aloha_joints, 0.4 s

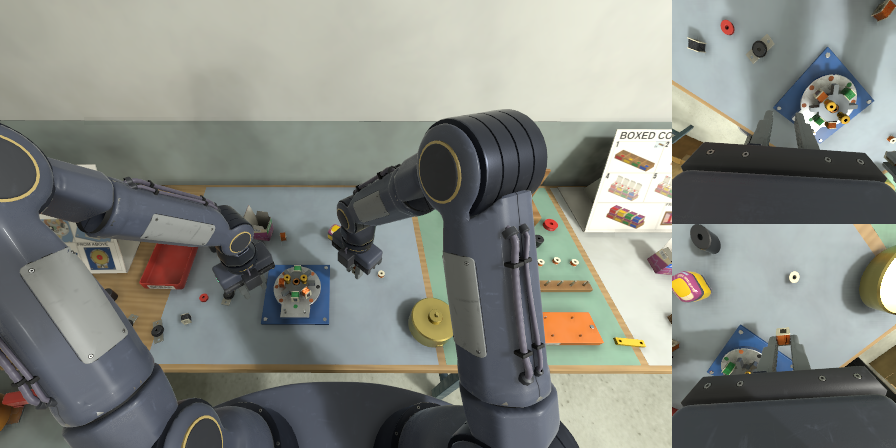R joints -33 52 -16 102 -11 35 76, 443 -45 901, 0 -1 -100, -71 -70 0, 18. L joints 6 33 11 121 -47 37 79, 383 187 921, 0 -1 -100, 58 -81 1, 31. Torso joints 585. Base. Head 0 52. Camera 49 1 1591, 61 0 -79, 0 -100 0
[0.110, 0.579, 0.191, 2.114, -0.815, 0.639, 1.381, 0.28, -0.570, 0.913, -0.279, 1.772, -0.189, 0.619, 1.333, 0.16, 0.585, 0.000, 0.000, 0.000, 0.001, 0.908]

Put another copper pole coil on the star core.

[0.441, 0.444, 0.187, 2.141, -0.780, 0.607, 0.877, 0.28, -0.791, 1.042, -0.243, 1.648, -0.111, 0.681, 1.526, 0.09, 0.585, 0.000, 0.000, 0.000, 0.000, 0.908]
